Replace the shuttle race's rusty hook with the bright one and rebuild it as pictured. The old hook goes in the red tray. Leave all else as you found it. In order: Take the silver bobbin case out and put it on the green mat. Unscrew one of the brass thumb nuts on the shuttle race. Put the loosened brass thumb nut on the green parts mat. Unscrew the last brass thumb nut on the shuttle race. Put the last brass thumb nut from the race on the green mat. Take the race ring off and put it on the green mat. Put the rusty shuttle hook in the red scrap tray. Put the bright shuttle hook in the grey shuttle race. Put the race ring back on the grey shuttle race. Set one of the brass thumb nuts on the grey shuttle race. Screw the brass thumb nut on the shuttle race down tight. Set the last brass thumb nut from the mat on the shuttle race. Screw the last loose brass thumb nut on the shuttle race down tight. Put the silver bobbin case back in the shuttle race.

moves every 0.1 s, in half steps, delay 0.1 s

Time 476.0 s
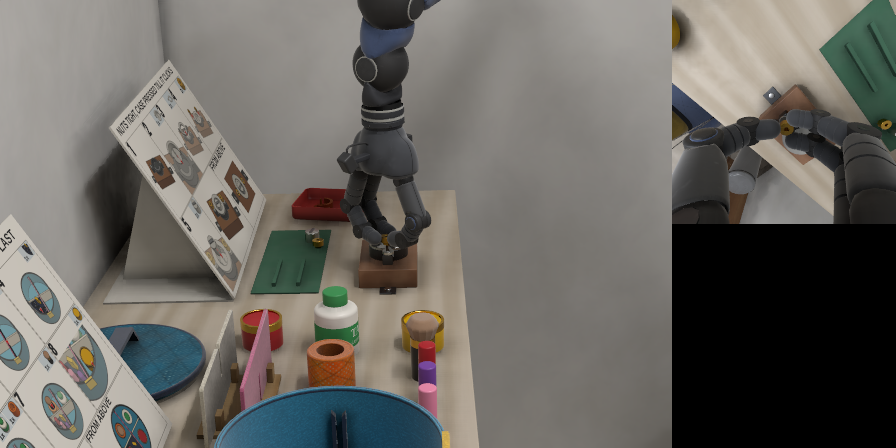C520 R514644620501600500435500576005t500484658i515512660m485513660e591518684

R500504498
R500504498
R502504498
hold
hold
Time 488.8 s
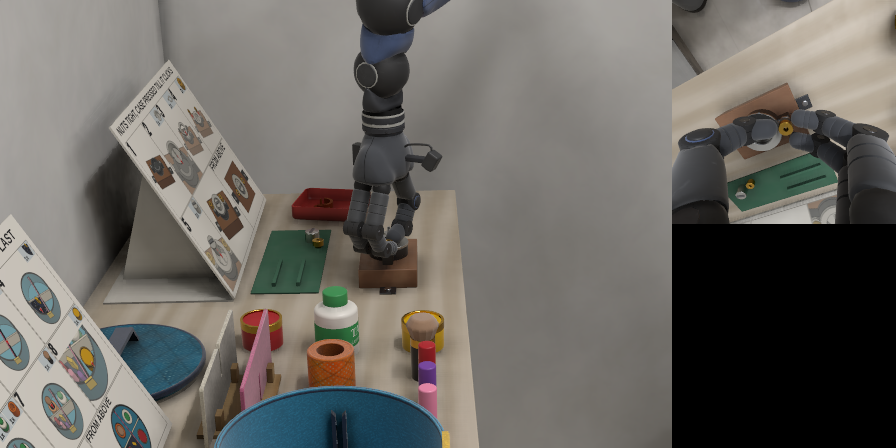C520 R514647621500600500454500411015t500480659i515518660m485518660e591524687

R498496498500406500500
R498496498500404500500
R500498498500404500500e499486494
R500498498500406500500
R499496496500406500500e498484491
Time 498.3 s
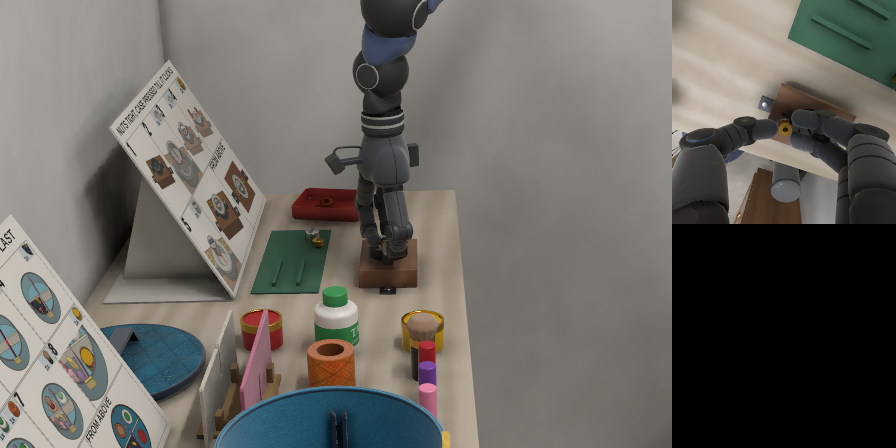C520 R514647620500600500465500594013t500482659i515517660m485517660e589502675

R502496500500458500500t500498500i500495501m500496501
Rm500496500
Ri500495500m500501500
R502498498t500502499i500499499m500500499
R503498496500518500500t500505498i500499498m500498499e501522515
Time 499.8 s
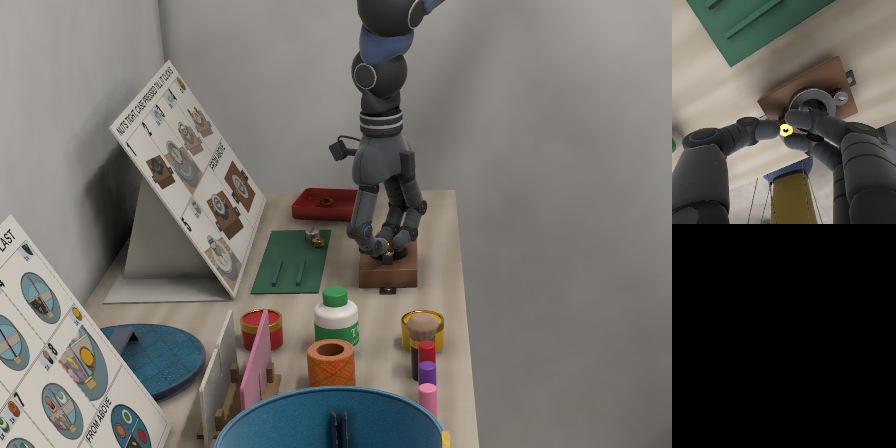C520 R513647620500600499566500575004t500484658i515510659m485511659e590512681

R500496500500596500500
R500496500500596500500e501524513
R502498500500596500500
R502496498502596500500e502522511
R502496498502596500500
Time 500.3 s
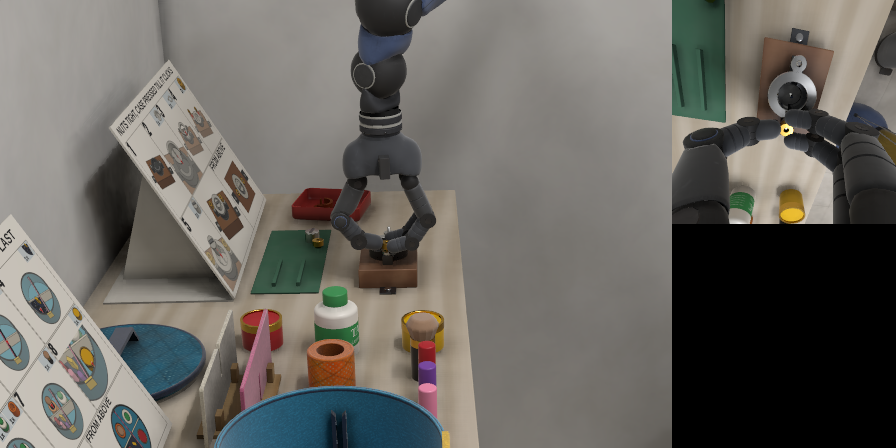C520 R513647621500600499600500495003t500485658i515510659m485511660e591518684

R500498498500596500500e500520508
R502498498500596500500
R502496498502596500500
R502496498500596500500e500522508
R502496498500596500500
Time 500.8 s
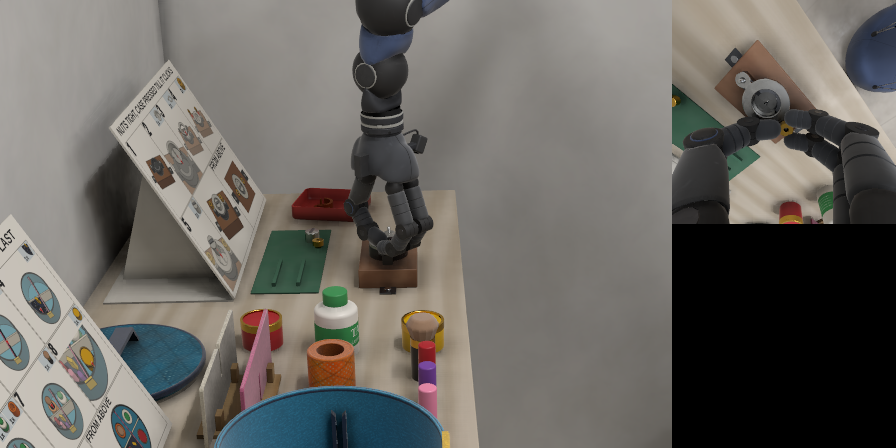C520 R513647621500600500558500418003t500485658i515510659m485511660e591523687

R502496498500596500500e501520506
R501496496500596500500m500494497
R501496496502596500500e499518506
R501498496502596500500
R501496496500596500500e501516506
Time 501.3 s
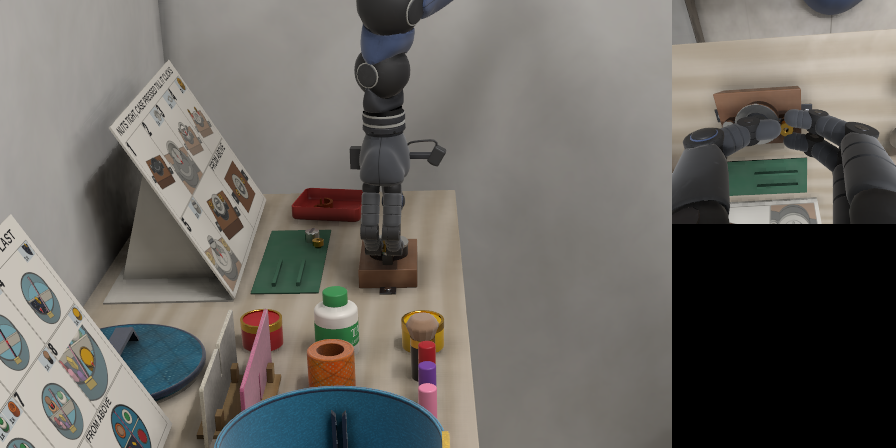C520 R514647621500600500472500404003t500485658i515510659m485511660e592528689

R500496498500596500500
R501498496500596500500
R501498496500598500500e501518506
R501496496500598500500
R501496496500596498500e496516501
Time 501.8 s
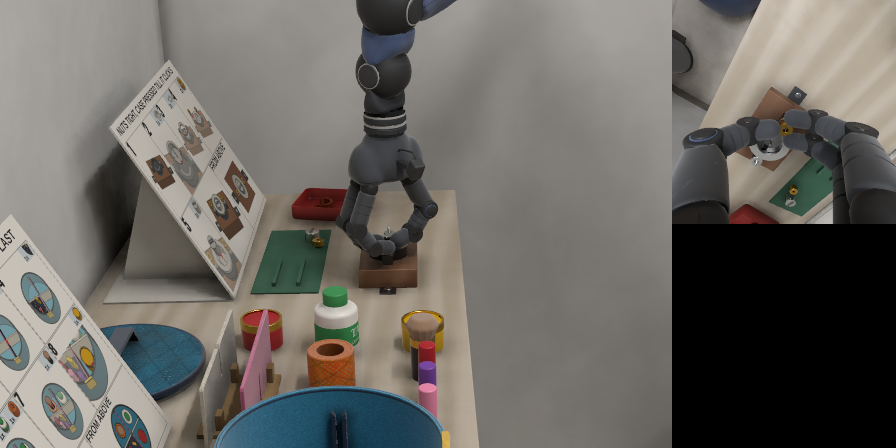C520 R514647621499600500407500463003t500484658i515509659m485510659e592532690

R500498498500596500500
R501496496500584500500t500504498i500498499m500497498e500510502
R500496498500546500500t500501500i500499500m500499500
Rt500499500i500501500m500501500e499486496
R500496498500496500500t500498500i500503500m500502500e499478494
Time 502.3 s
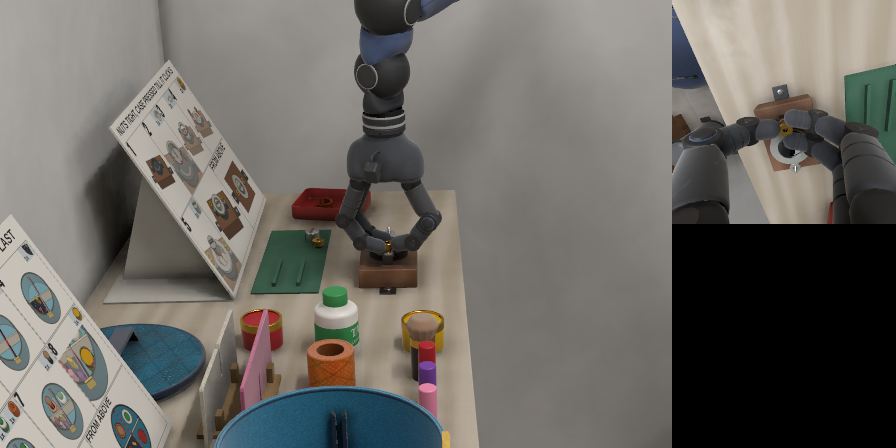C520 R514647620500600500406500535004t500484659i515509659m485511660e591534690

R502496498500482500500t500497500i500504500m500504500e499480494
R502498500500450500500t500496500i500505500m500504500
R502498500500418500500m500504500e501488496
R502498500500406500500t500500499m500502500
R502496498500404500500i500503500m500503500e501486496
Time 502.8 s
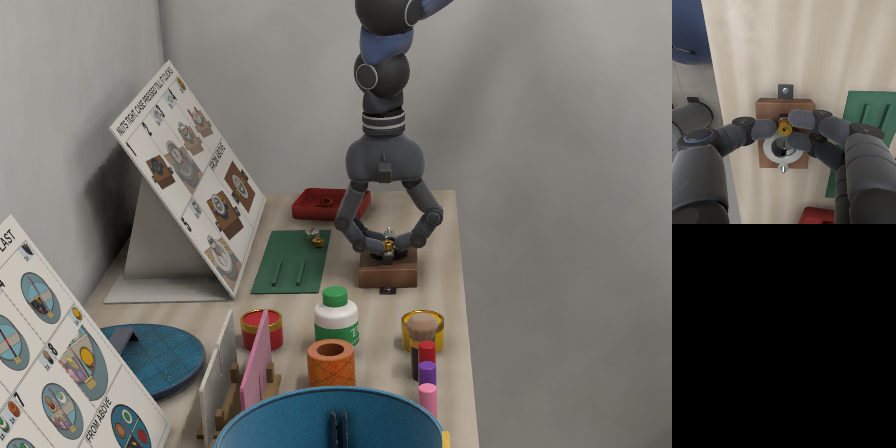C520 R514647621500600500400500502013t500479659i515515659m485515660e591528689

R500496498500404500500t500501500
R500496498500404500500e499488496
R500498500500406500500
R500496500500410500500e501488496
R500496498500412500500t500501500e500500500
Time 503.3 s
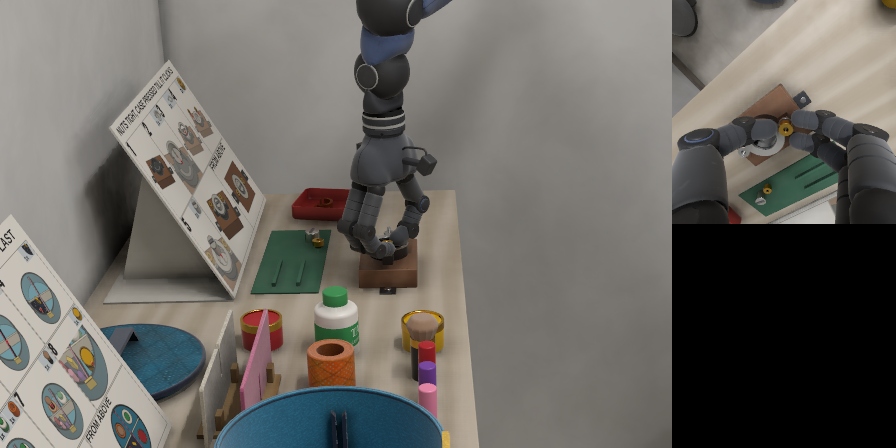C520 R514647621500600500436500423015t500480659i515518660m485518660e591524687

R500496498500410500500
R500498500500406500500
R498498498500404500500e497488493
R499496496500404500500
R500496498500406500500e498482491
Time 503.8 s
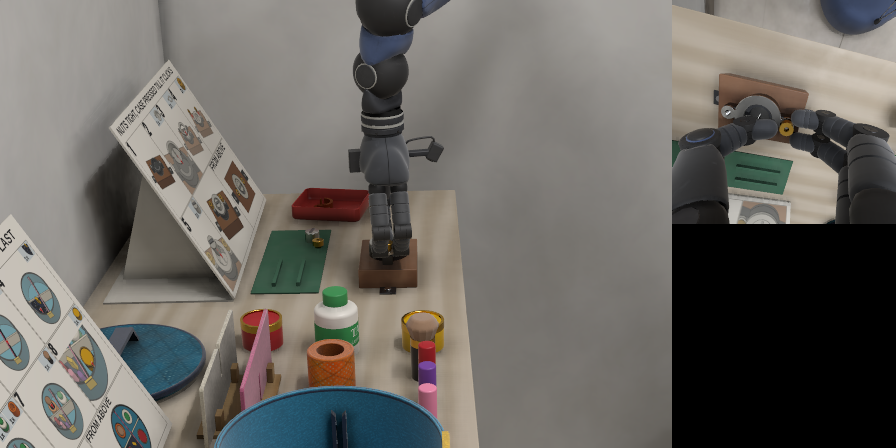C520 R513647621500600500517500402014t500481659i515518660m485518660e591522686

R500496498500406500500
R501496496500404500500
R501498496500404500500e496486491
R501496496500404500500
R501496496500404500500e496482489
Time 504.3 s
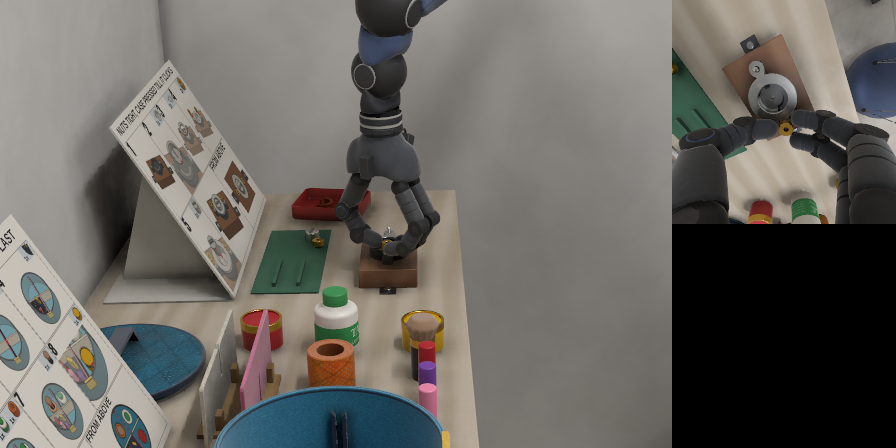C520 R513647621500600500588500452014t500481659i515518660m485518660e590517684

R501496496500406500500
R501496496500404500500e498484491
R501496496498402500500e498480489
R503498496498402500500
R503496496500400502500e499480487
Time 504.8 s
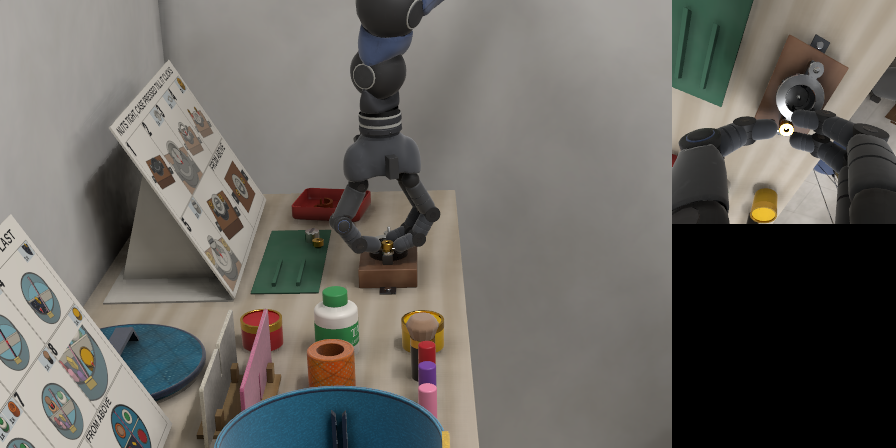C520 R513647620501600500592500539014t500481659i515518660m485518660e589511680

R503496496500400502500
R505496497500400500500
R505498497500400500500e497480485
R504496499500400500500
R503496496500400500500
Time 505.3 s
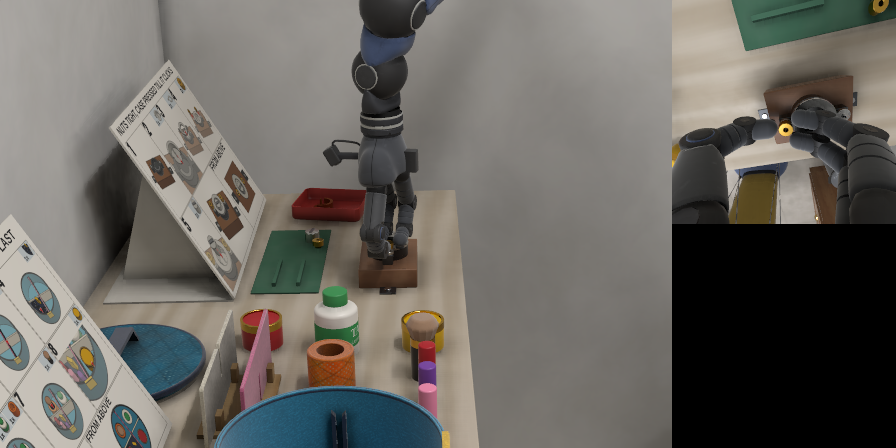C520 R513647620500600500523500597014t500481659i515518660m485518660e589505676

R502496498500400500500t500505500i500496500m500495500e495478483
R504496501500402500500
R502496498498416500500t500501500i500496500m500495500
R502498498500454500500t500498499i500496500m500495500
Ri500496500m500495500
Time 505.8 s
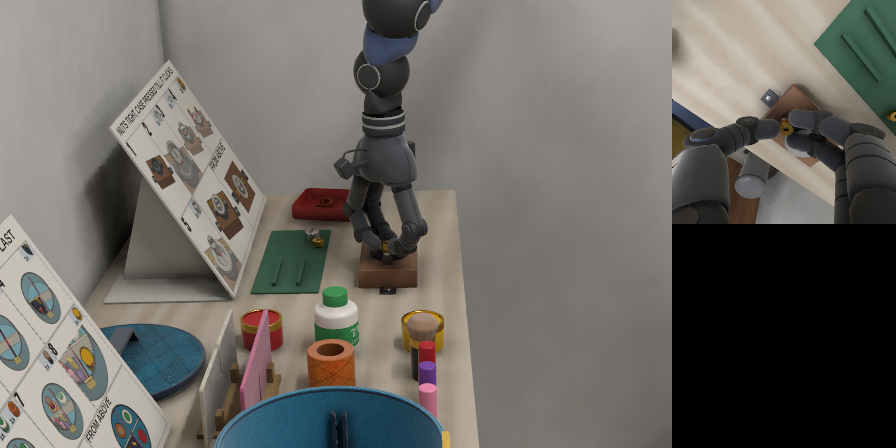C520 R514647620500600500438500579008t500483659i515514660m485514660e588498672

Rt500499500i500496501m500501500
Rt500502499i500500499m500499499
R502496498500514500500t500506498i500498498m500497498e501520515
R501498496500552500500t500507497i500497497e504558542
R500498498500584500500t500506497i500496497m500495497
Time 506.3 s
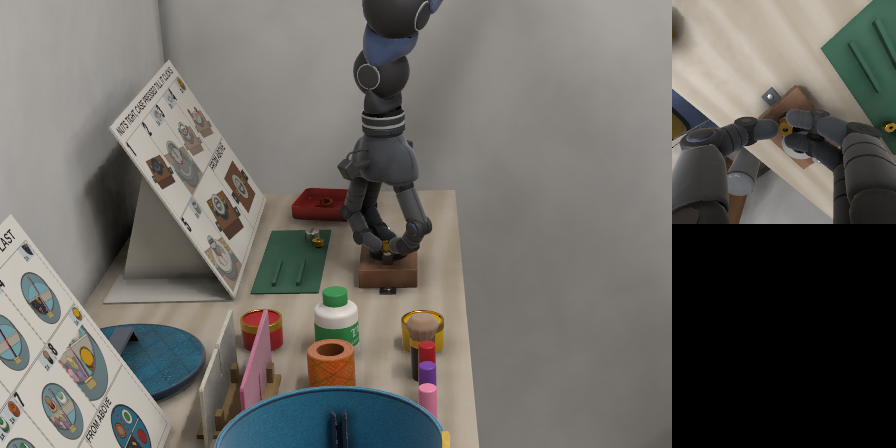C520 R514647620500600500437500577006t500483658i515512660m485511660e589499672

R500498500500596500500t500506497i500495498m500494497
R498496498502596500500t500508496i500495498m500494497
R498496498502596500500t500509495i500495498m500494497
R498496498500596500500
R500496498500596500500t500510495i500493497m500492496e501524513
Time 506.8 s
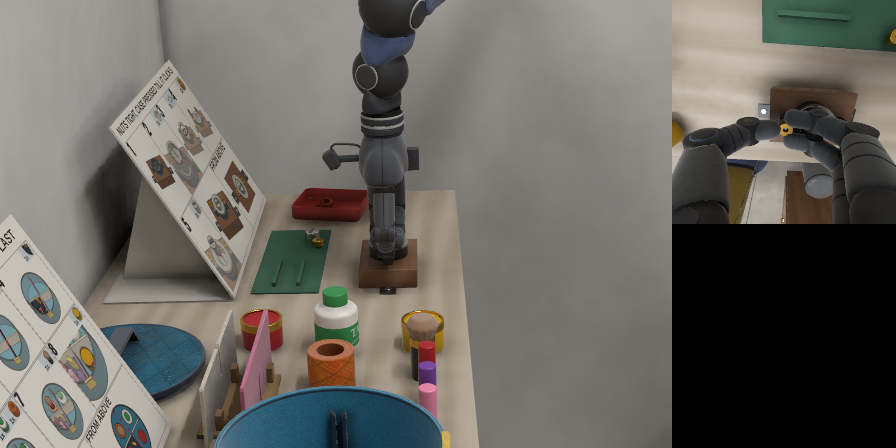C520 R513647620500600500516500599003t500485658i515510659m485510659e590510680

R500498500500596500500m500491496
R500496500500596500500
R500496500502596500500e500520510
R500498500502596500500
R500496498500596500500
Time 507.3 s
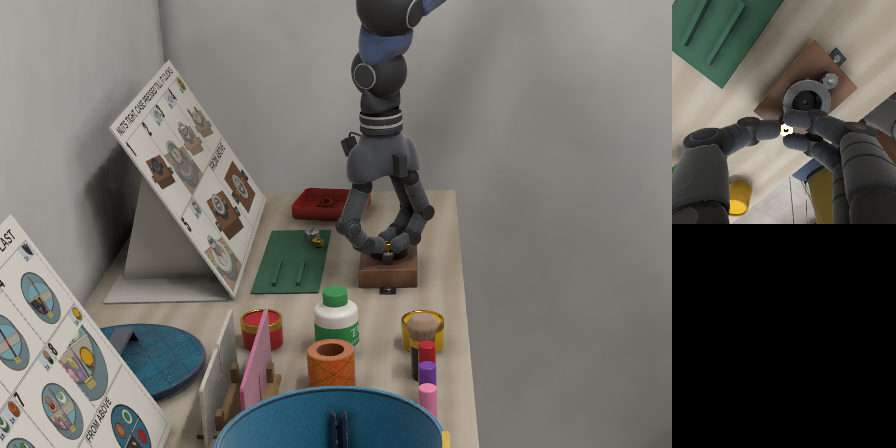C520 R513647620500600500587500549001t500485658i515508659m485510660e590516683

R502498500500596500500e502522511
R502498500500596500500
R502496498502596500500i500496498m500491495
R502498498502596500500e498522508
R502498498500596500500
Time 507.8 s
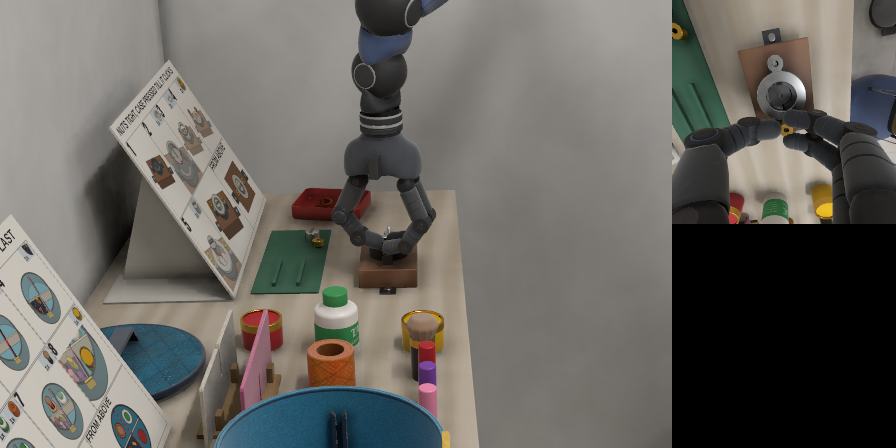C520 R513647621500600500592500461001t500485658i515508659m485510660e591522686

R502496498500596500500e502520509
R502498498500596500500
R503496496502596500500e499518506
R503496496500596500500
R501498496500596500500e501516506
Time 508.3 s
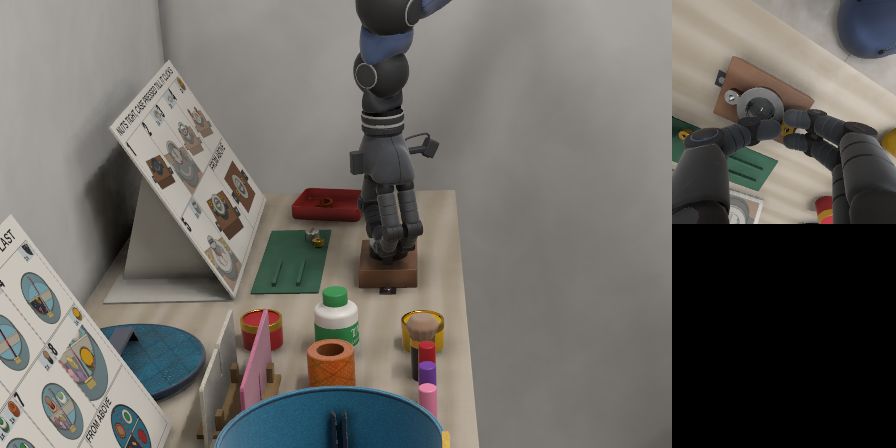C520 R513647621500600500527500404001t500485658i515508659m485510660e592526688

R501496496500596500500
R501496496502596500500
R501498496500598498500e497518504
R501498496500598500500
R501496496500596500500
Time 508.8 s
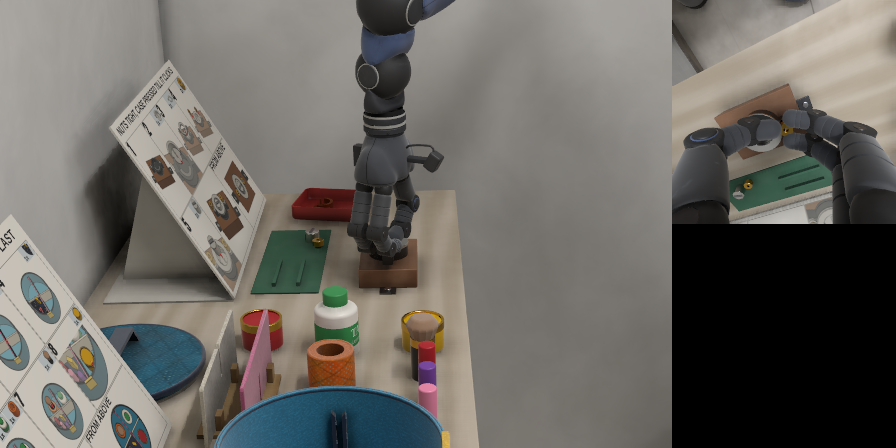C520 R514647621500600500441500419001t500485658i515508658m485510659e592531690

R501496496500596500500e498514502
R499498496500596500500t500510494i500498499m500490494
R499496496500598500500i500496497m500491495
R499496496500598500500e498514502
R498498498500588498500t500509495m500492497
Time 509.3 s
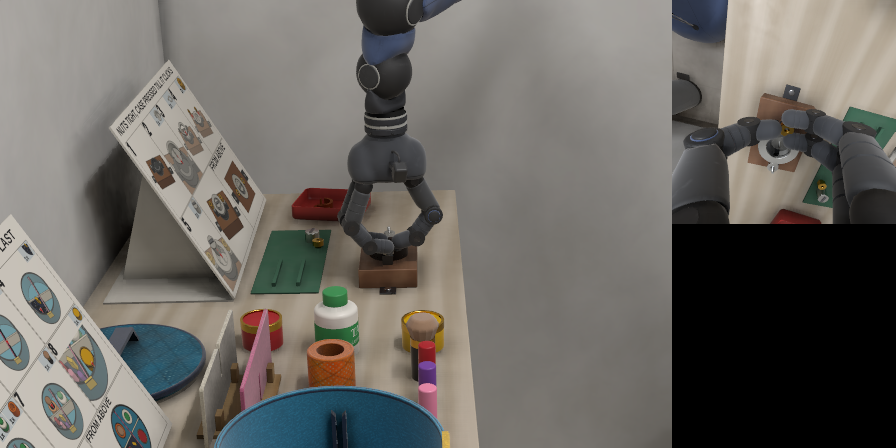C520 R514647621500600500400500496000t500485658i515506658m485510659e592535691

R498496498500552498500t500504497i500503500m500497498e496500497
R498496500500516500500t500497500i500512503m500504499e499488496
Rt500493501i500517504m500509500e501482496
R500498500500498500500t500493501i500516505m500509501
R502498500t500494501i500516505m500507501e500494498
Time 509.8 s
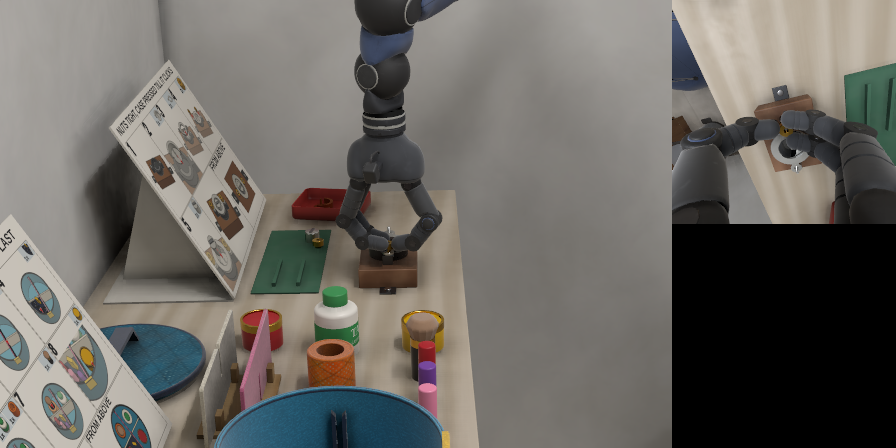C520 R514647620500600500407500536007t500482658i515510656m485515659e591533690

R502496498t500498500i500506501m500503500e500494498
R502488498i500501500m500501500e501486496
R502482498e503480496
R501478496e503476495
R501478496500496500500e503476495
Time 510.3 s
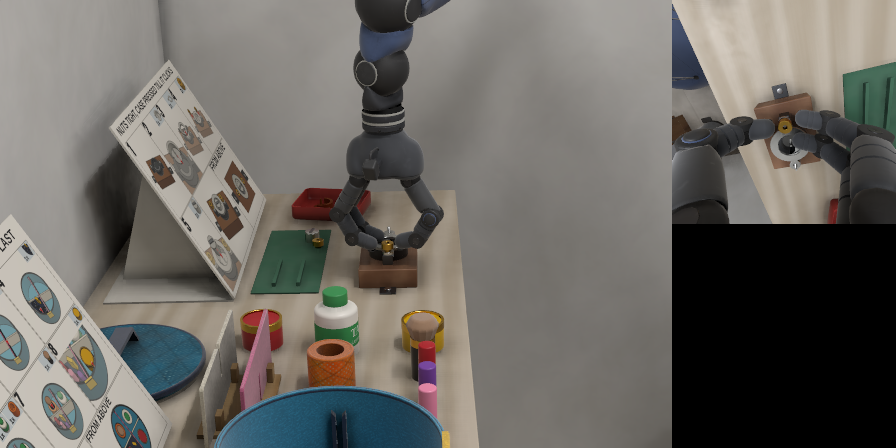C520 R514645621500600500406500535022t500477658i515522660m485522660e592528689

R500480498500484500500e505480497
R502486500500476500500
R502490498500484500500
hold
hold
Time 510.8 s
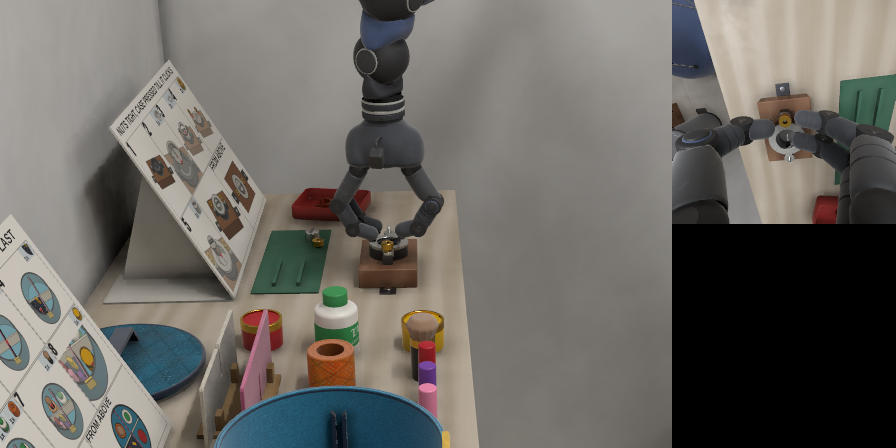C520 R514642621500600500403500524021t500478658i515521660m485522660e593523688

hold
hold
R500492498
R500486498502494500500
R497484504503472507500
R492488511504448511500
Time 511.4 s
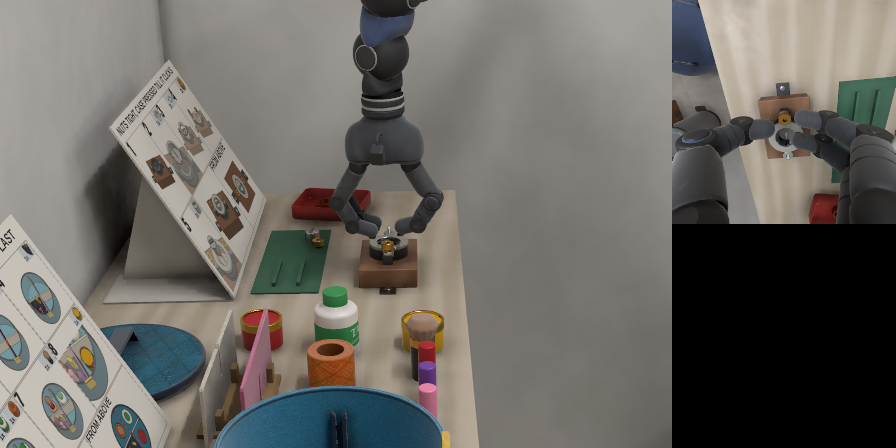C520 R514640621500600500402499519021t500478658i515521660m485522660e593523688

R485492523509426514500e520490510
R477494530513414515500e522488511
R475494533512412511500e520492510
R472496537512416502500e511496506
R467496540513416499500e500494498
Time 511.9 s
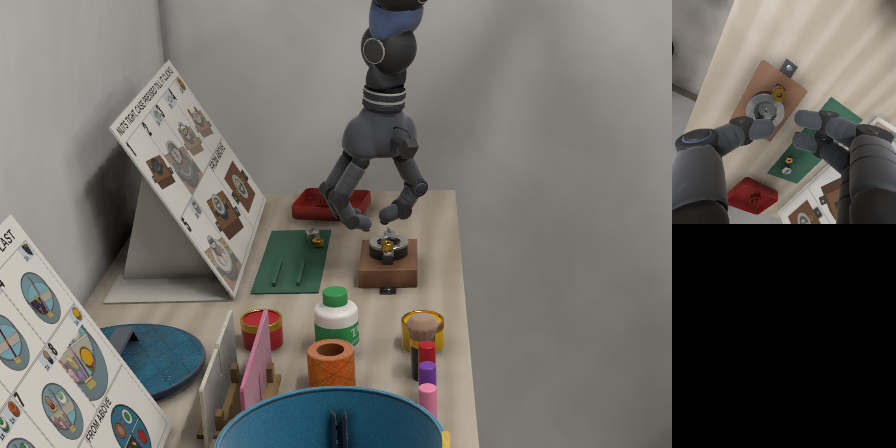C520 R508639629487599504414491449021t500478658i515521660m485522660e598520690

R467498538511416496500e497494495
R470498537516416503500e504492499
R473502539528414520500e525498516
R473502539534412532500e541504527
R474504537533416519500e528504520
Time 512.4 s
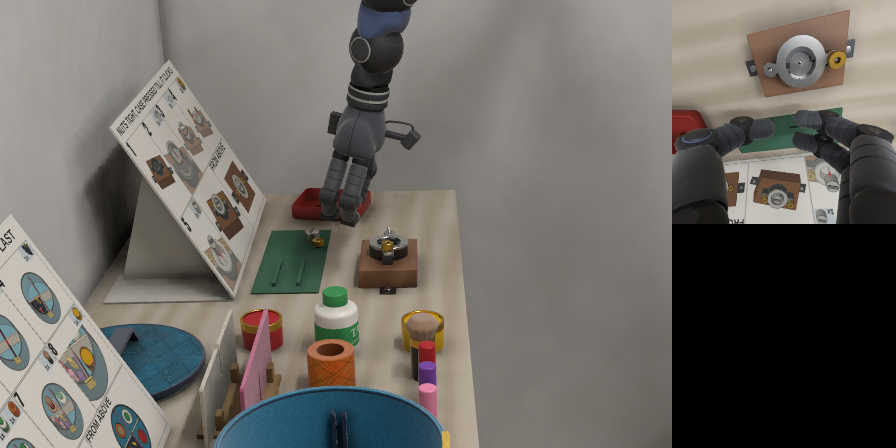C520 R499640640476597509477504403021t500478658i515521660m485522660e600517690

R474508537530420502500e505502503
R468512536526420491500e493498494
R468516534526420485500e482496488
R475520533521420480500e473496482
R478526528514420474500e459498471
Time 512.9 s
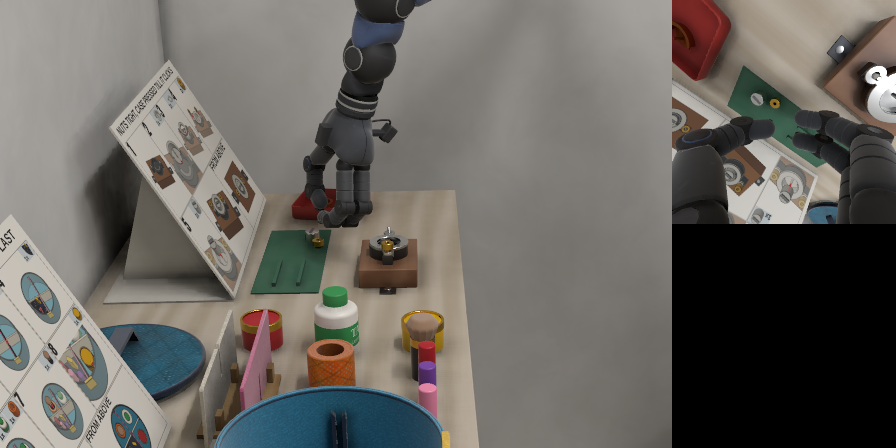C520 R490644650471595511551525417021t500478658i515521660m485522660e601516691

R481528525509422469500e447498462
R485526515505420468500e438498454
R490524508500420469500e438500452
R495518505497432475500e450520467
R498510502495450483500e466538489
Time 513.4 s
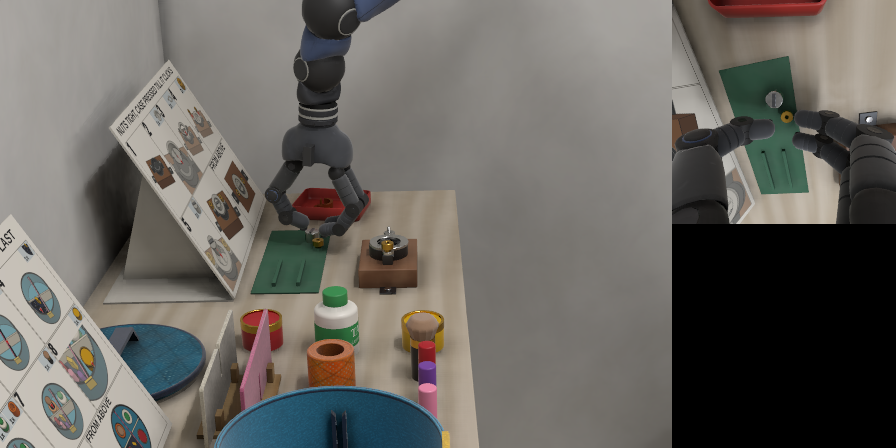C520 R486652655494600502597506476021t500478658i515521660m485522660e587514680

R502504500498474491500e480534498
R502500498
hold
R501496496500500500500
hold
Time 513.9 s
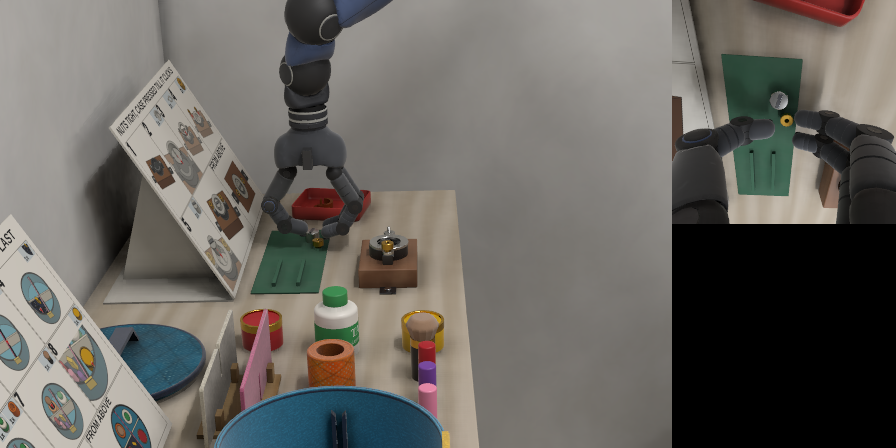C520 R486653655500600500600500493021t500478658i515521660m485522660e583518679

hold
hold
hold
R504504501e497518505
R506512501e498530512
R506518501e496536511
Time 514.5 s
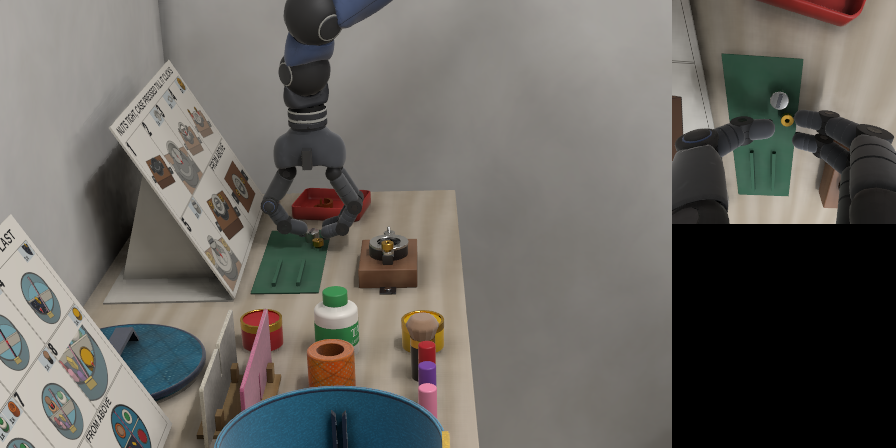C520 R486654656500600500600500493021t500478658i515521660m485522660e583519679

R502516500e494534509
R500514498e494530507
R501506496e494530507
R502502498
hold
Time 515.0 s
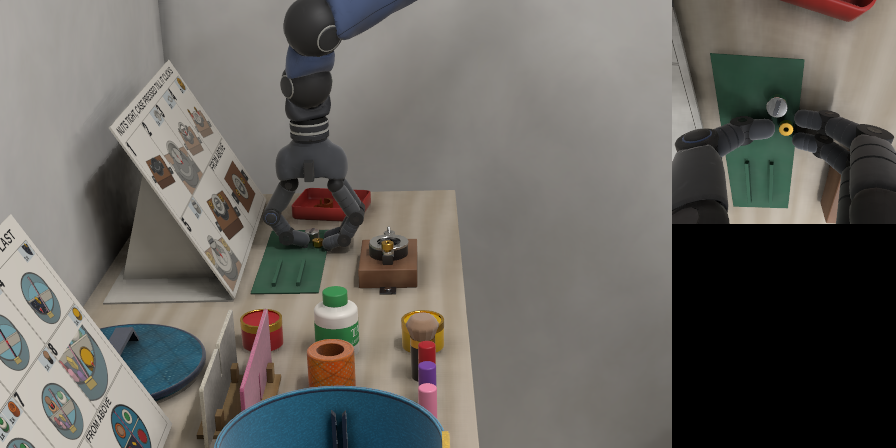C520 R486658656500600499600500493021t500478658i515521660m485522660e584526682

R500496498
Rt500504500i500496500m500496500
Rt500505500i500495500m500495500
Ri500495500m500495500
Rt500503500i500495500m500495500
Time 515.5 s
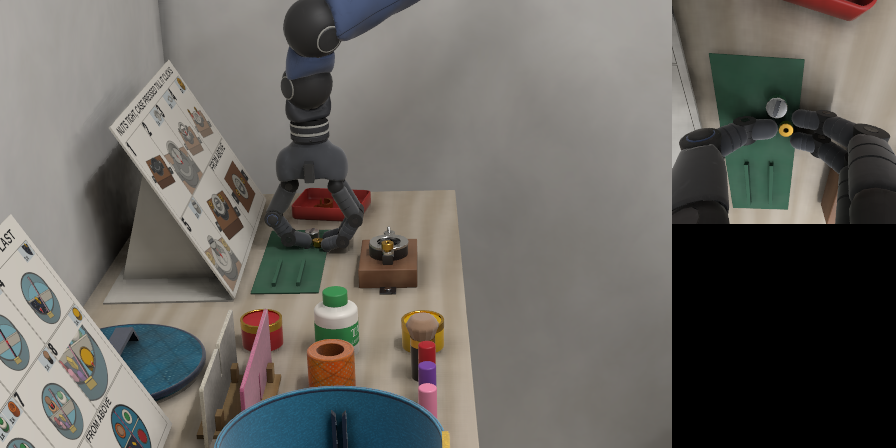C520 R486659656500600499600500493014t500481658i515518660m485518660e584527682

Rt500503500i500496500m500496500
Rt500503500m500497500
Rt500500499m500499499
Rt500501499i500498499m500498499
Rt500502498i500498498m500497498
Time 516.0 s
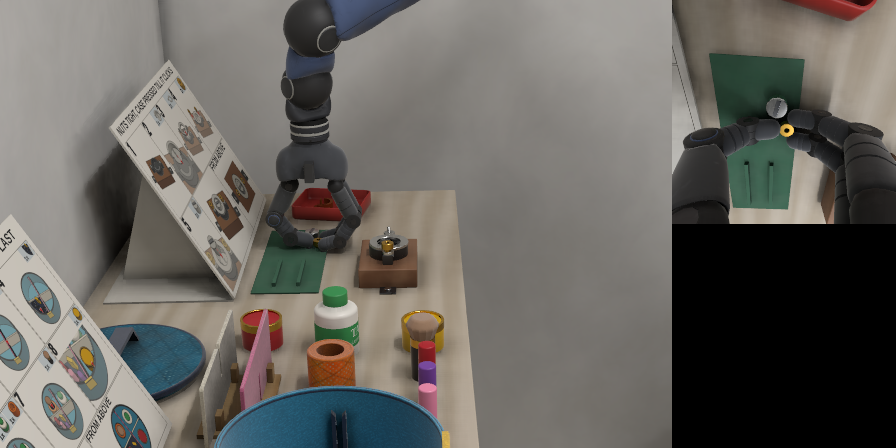C520 R486659656500600499600500493007t500484658i515513660m485514660e584527682

Rt500504498i500497498m500496498
Ri500497499m500496499
hold
hold
R502492498t500503499e498510502
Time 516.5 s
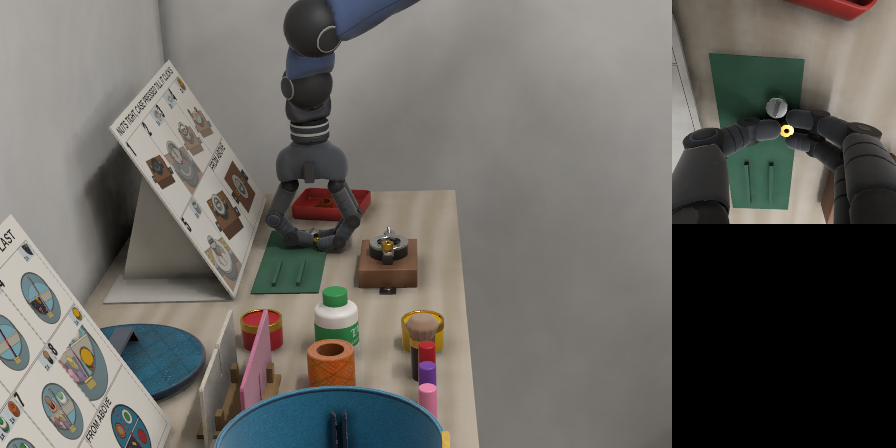C520 R486659656500600499600500493005t500485657i515512659m485513660e584527682

R502486498e497516504
R501480496e501516506
R501476496502496500500e503514507
R503470496503472505500t500502500i500499500e515518517
R507464495508446512500e530504525
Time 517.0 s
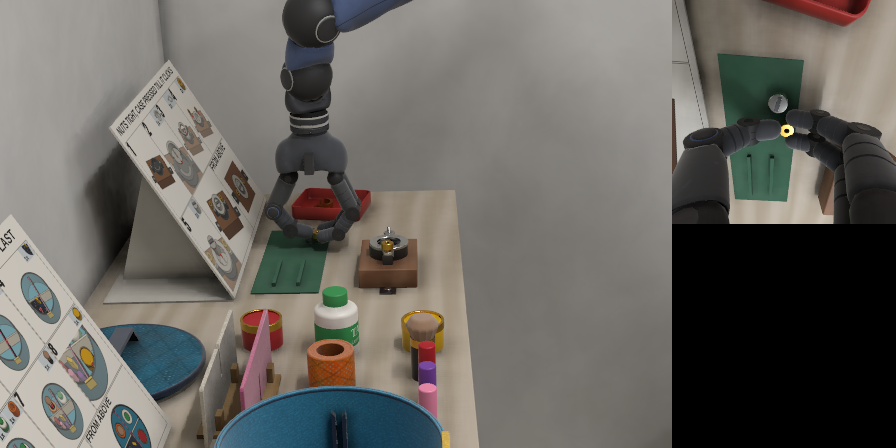C520 R486655656499600500600501496004t500485658i515512659m485513660e585528684

R516450491513424517500
R526438483520412521500t500502499m500498499e562482537
R541436472525406519500e567488541
R556446465526406514500t500501499e569500543
R566460459522406503500i500499500e556508536
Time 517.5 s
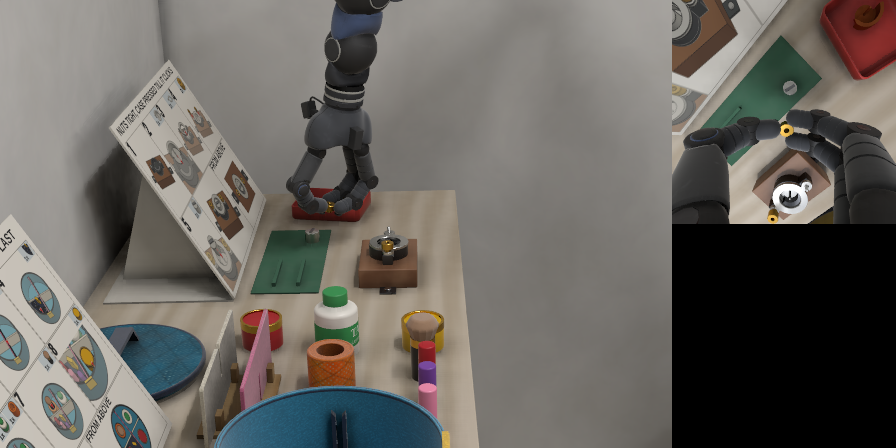C520 R493641652480597509573509568005t500485658i515512660m485513660e599525693

R571476456520406492500e540500523
R571490454514406481500e517488506
R569500455510406471500e499482494
R554512464505406468500e482488486
R538522475500410469500e471494482
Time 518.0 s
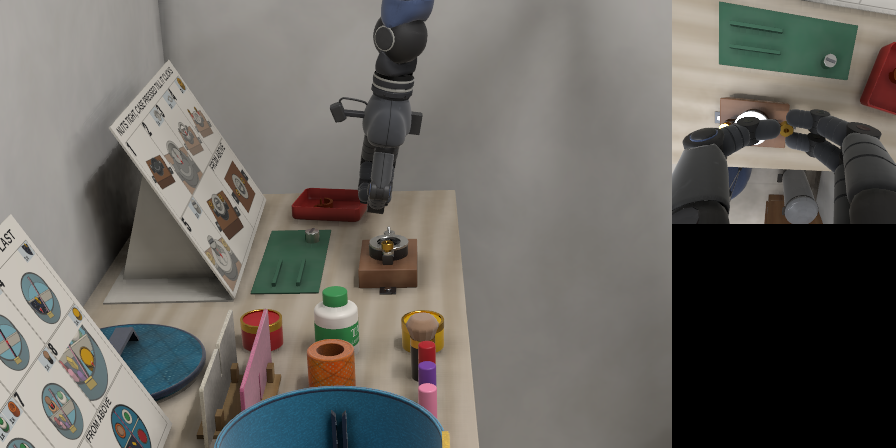C520 R511638641485599506493493600005t500484658i515512660m485513660e608522697

R519522488497428475500e467498481
R508518493496450481500e471502484
R502512498496474489500e480506490
R502508498
hold
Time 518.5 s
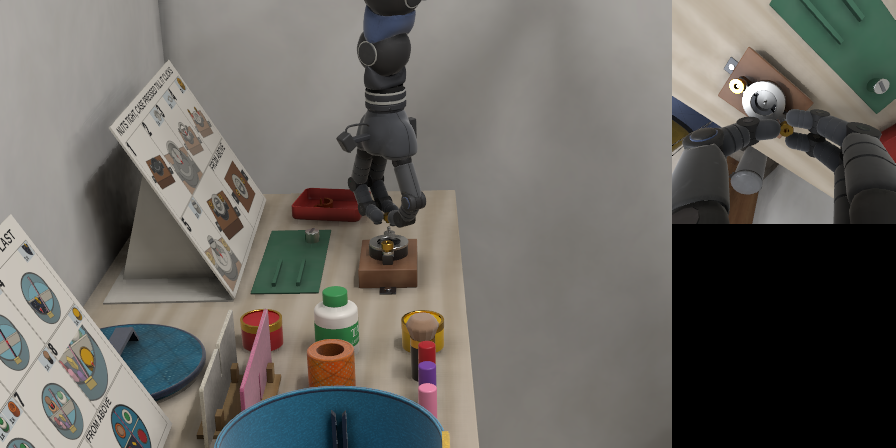C520 R515643639500600500446500584005t500484658i515512660m485513660e602521693

hold
hold
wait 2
R499500496
R497500495
R497502495
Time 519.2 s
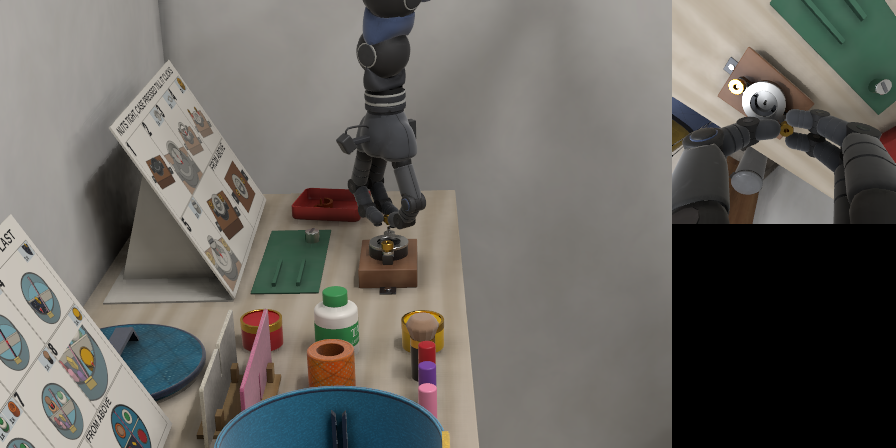C520 R515644639500600500447500585005t500484658i515512660m485513660e602521693

R501502496
R502504498
R502504498
R502504498
R502506498t500502500i500499499
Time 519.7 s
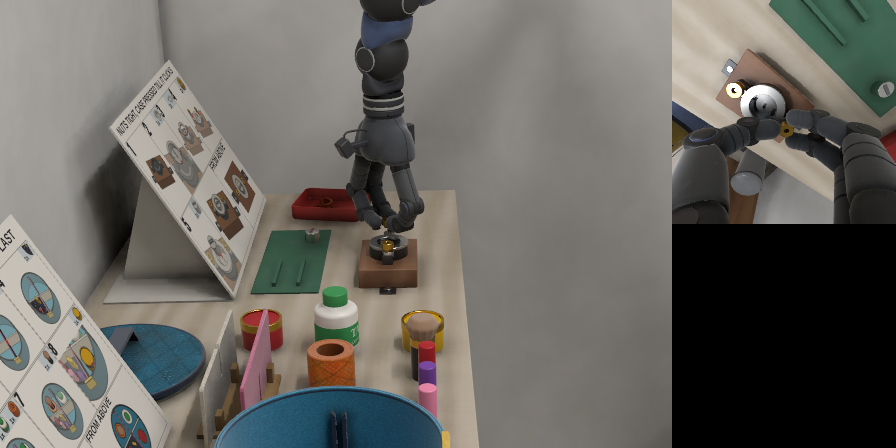C520 R515645638500600500447500585005t500485658i515512660m485512660e601522693

Ri500498499
R502502498
Rt500502499
hold
hold
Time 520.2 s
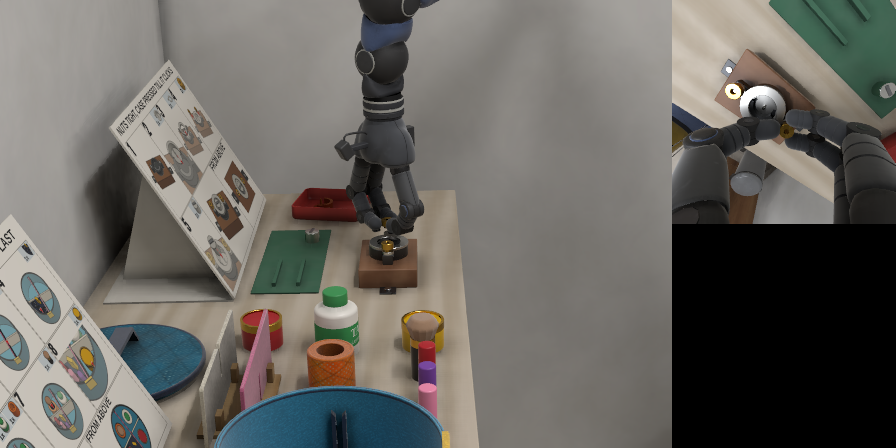C520 R514646638500600500447500585004t500485658i515511659m485512659e601522693

R502500498500540500500
R502500498500580500500
R500502498500594500500e499520506
R500500498500596500500
R500494498502596500500
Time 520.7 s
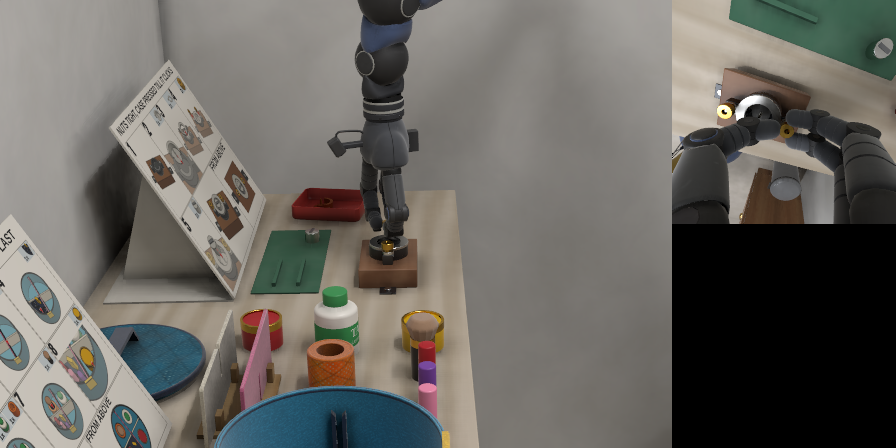C520 R515647638500600500490500600005t500485658i515511659m485513660e601525694

R500496500502596500500e497518504
R500498498500596500500t500502500
R500496500500596500500
R502496500500596500500t500501500e501516504
R502498498500596500500i500499500
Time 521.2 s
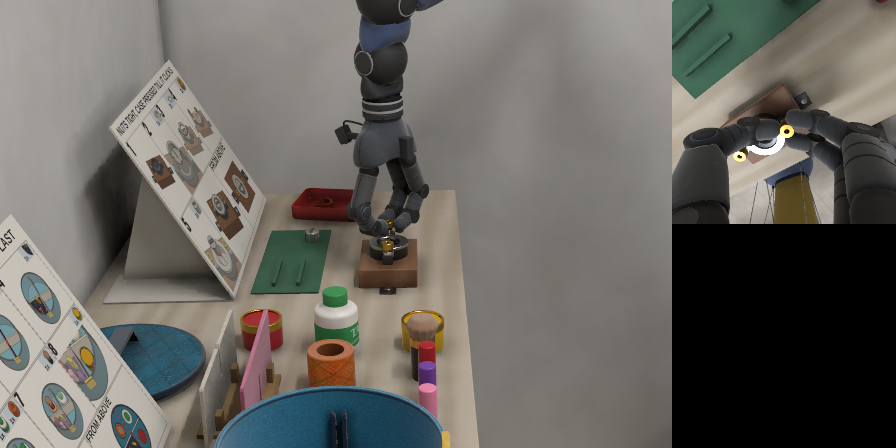C520 R514646639500600500572500569005t500485658i515511659m485513660e601530696

R502498498502594500500
R502498500502594500500m500499500e497518504
R502496500500596500500
R502496498500596500500t500501500i500500499
R502498498500596500500e501516504
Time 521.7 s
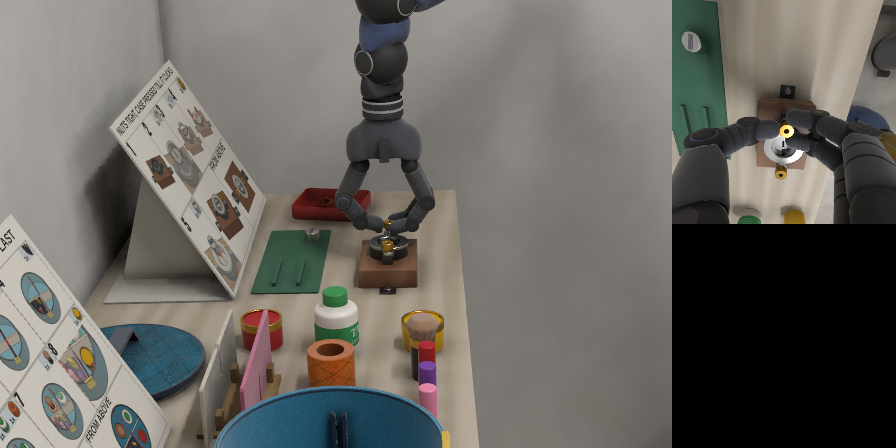C520 R514646639500600500599500487005t500484659i515511660m485513660e602533697

R502496498500596500500
R502496498502596500500i500500501
R502498498502596500500t500501499e498514502
R502498498500596500500
R502496498500596500500
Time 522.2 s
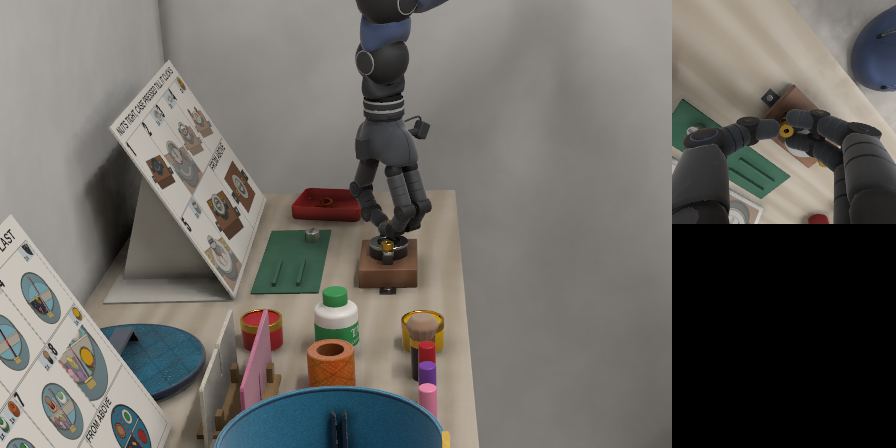C520 R515647640500600500551500414006t500484659i515512660m485513660e602537698

R502496498500596500500i500499499e500512502
R503496496500596500500
R503496496500594500500e498506500
R503496496500594500500e497488495
R503496496502592500500e497486495
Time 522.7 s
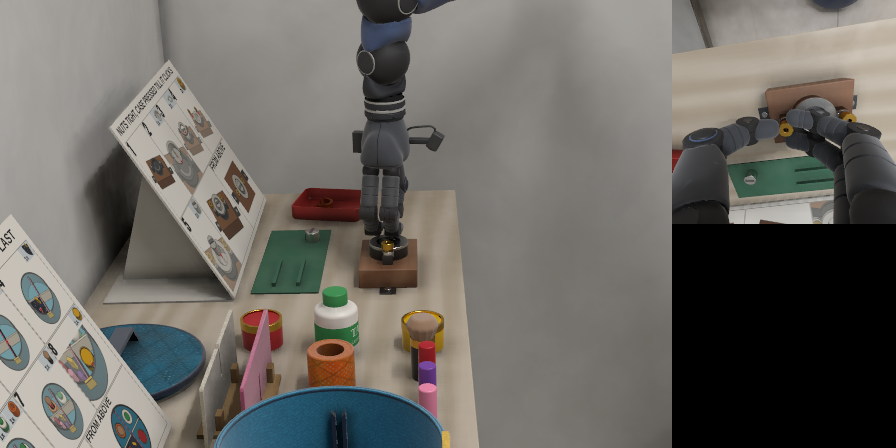C520 R515647640500600500465500406006t500484659i515512660m485512660e603539699

R503496496502592500500t500502499
R503496496500594500500e500512502
R503496496500596500500
R501496494500594500500
R501496494500592500500e496498497
